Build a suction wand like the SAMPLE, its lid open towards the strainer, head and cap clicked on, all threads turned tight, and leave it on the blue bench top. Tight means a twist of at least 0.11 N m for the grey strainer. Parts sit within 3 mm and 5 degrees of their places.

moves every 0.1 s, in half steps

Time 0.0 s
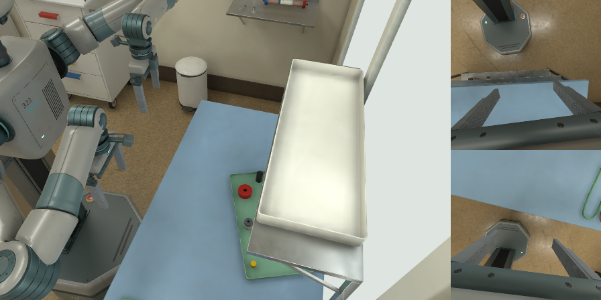C549 R423698389500600500483500401128e409649308 L439683473500600500517500599128e448624557

R498498501 L498498501
R498494501 L498494501
R498480501e500484500 L498480501e502484499
R498462501e500466500 L498462501e502466499
R498442501e500446500 L497442499e502448499
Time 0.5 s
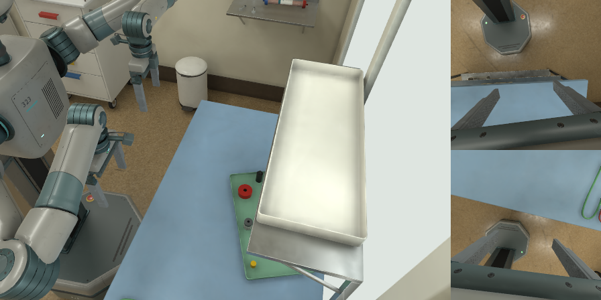C549 R423695389500600500483500401128e409647308 L439681473500600500517500599128e448622557

R496430500e501438502 L496430500e499440498
R496434500e501442502 L496434500e499442498
R498438501e501446502 L498440501e500446500
R498444501e500448500 L498444501e502448499
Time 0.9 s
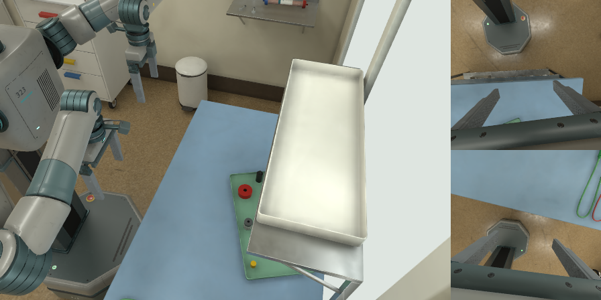C549 R423685389500600500483500401128e409638308 L439671473500600500517500599128e448612557

R498448501e500450500 L498448501e502450499
R498460501e500458500 L498460501e504458500
hold
hold
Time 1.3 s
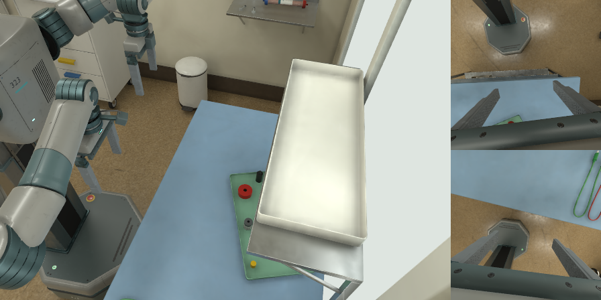C549 R423678389500600500483500401128e409630308 L439664473500600500517500599128e448605557

L498496501
hold
hold
hold
hold
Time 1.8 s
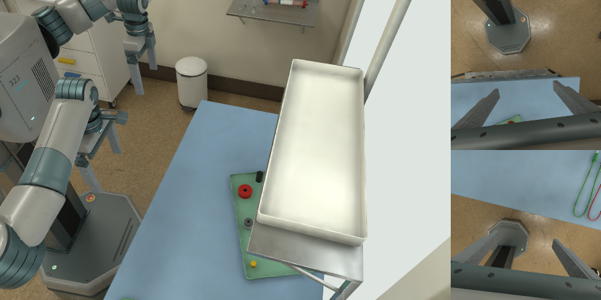C549 R423678389500600500483500401128e409630308 L439664473500600500517500599128e448604557

hold
L499500498
L503500496499500498500
L508502494496498495500
L516504492493498495500
